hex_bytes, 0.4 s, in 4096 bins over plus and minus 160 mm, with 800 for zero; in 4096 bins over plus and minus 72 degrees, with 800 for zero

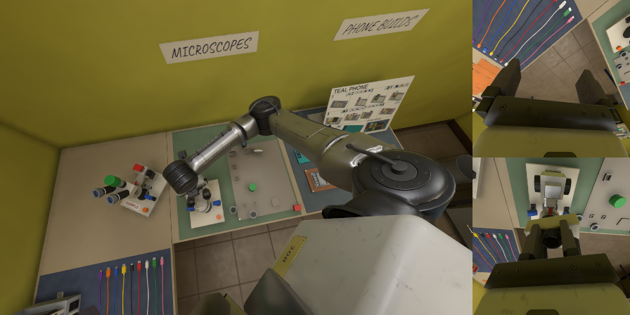R -158 639 131, -2 100 4, 89 0 45, 30. L -367 503 -237, 0 100 0, 64 0 77, 94. Base. Head -50 69. Camera 1646, 0 93 36, 100 0 0

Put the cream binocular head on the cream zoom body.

6817A68C97F2808959FFF800800800800800800000800800800800800
